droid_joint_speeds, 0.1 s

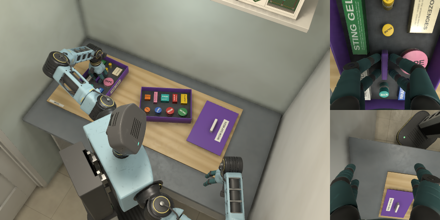R joints 79 67 -72 126 -89 99 105, 382 -236 200, 0 0 -100, -69 72 0, 112, tips 19 -66 131, 19 66 131, -19 66 131, -19 -66 131. L joints 55 118 -94 95 -74 54 -88, 191 638 55, 0 0 -100, 52 -86 0, 15, tips 19 16 131, 19 -16 131, -19 -16 131, -19 16 131. Torso joints 702. Base. Camera -90 -475 1555, 28 43 -86, 86 -50 3

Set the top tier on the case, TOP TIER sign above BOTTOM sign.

[0.00, -0.01, 0.00, -0.01, 0.00, 0.00, 0.00, 0.00, 0.000, 0.000, 0.000, 0.000, 0.000, 0.000, 0.000, 0.000, 0.000, 0.000, 0.000, 0.000, -0.01, -0.01, 0.00, -0.01, 0.00, 0.00, 0.00, 0.94, 0.000, -0.013, 0.000, 0.000, 0.013, 0.000, 0.000, 0.013, 0.000, 0.000, -0.013, 0.000, 0.000, 0.000, 0.000, 0.00]
